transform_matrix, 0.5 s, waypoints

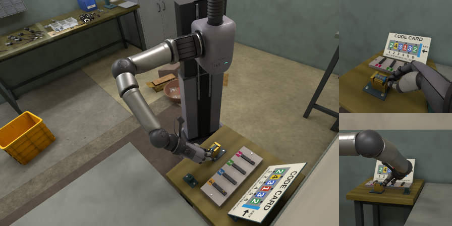R 455 -216 49, -24 66 -71, 93 38 4, 0, tips 13 33 104, 19 47 105, 6 46 105, -8 36 47. Base. Camera 847 -412 695, -70 13 -70, 29 95 -11
matrix: -0.292 0.925 -0.241 0.455 0.651 0.377 0.658 -0.216 0.700 0.035 -0.713 0.049; gripper: 0.000; thumb: 0.013 0.033 0.104; index: 0.019 0.047 0.105; middle: 0.006 0.046 0.105; ring: -0.008 0.036 0.047
base: 0.000 0.000 0.000

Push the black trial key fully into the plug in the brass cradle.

matrix: -0.292 0.925 -0.242 0.455 0.650 0.377 0.659 -0.216 0.701 0.035 -0.712 0.049; thumb: 0.015 0.050 0.098; index: 0.018 0.041 0.102; middle: 0.005 0.037 0.101
